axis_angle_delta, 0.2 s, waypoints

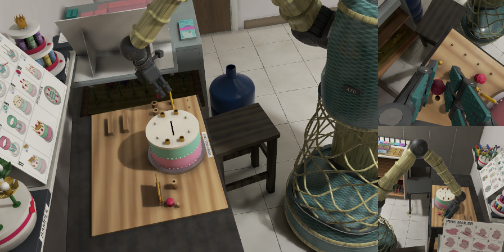R 509 -599 104, -32 12 -94, 35 94 0, 23. Camera 1337 366 1104, -50 -52 -69, -64 76 -11

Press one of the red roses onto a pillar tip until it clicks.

position: 1.3 1.2 4.6; rotation: 0.45 0.86 -0.23 0.2; gripper: 1.4
